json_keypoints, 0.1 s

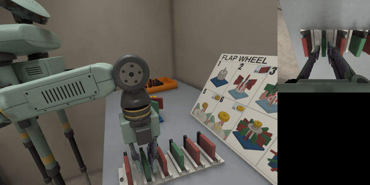R 498 -425 57, 0 0 -100, 100 0 0, 23. Base. Camera 464 -685 349, 16 93 -34, 97 -22 -14
{"arm": {"points": [498.4, -424.4, 176.7, 476.7, -424.7, 56.7, 519.8, -424.8, 56.7]}, "base": [0.0, 0.0, 0.000]}

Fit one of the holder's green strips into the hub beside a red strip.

{"arm": {"points": [498.4, -424.5, 176.6, 488.3, -424.8, 56.6, 508.4, -424.8, 56.6]}, "base": [0.1, 0.1, 0.000]}
